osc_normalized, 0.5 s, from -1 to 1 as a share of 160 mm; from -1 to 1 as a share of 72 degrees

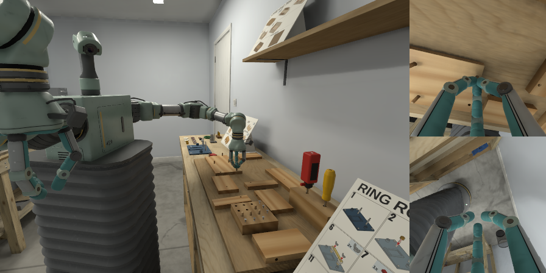R 251 -419 314, 0 0 -100, -59 -81 0, 16, tips 0 -16 147, 14 8 146, -14 8 146. L 559 350 70, 1 0 -100, 91 -42 1, 0, tips 0 5 146, 7 -4 147, -5 -4 147. Base. Camera 558 -668 462, -16 96 -22, 99 16 -1

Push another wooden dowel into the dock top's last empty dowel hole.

[-0.002, 0.005, 0.003, 0.000, 0.000, 0.000, 0.78, 0.000, 0.000, 0.000, 0.000, 0.000, 0.000, 0.000, 0.000, 0.000, 0.019, -0.345, 0.187, 0.000, 0.000, 0.000, 0.77, 0.000, 0.062, 0.001, 0.046, -0.023, -0.001, -0.056, -0.030, 0.001, 0.000, 0.000, 0.000]
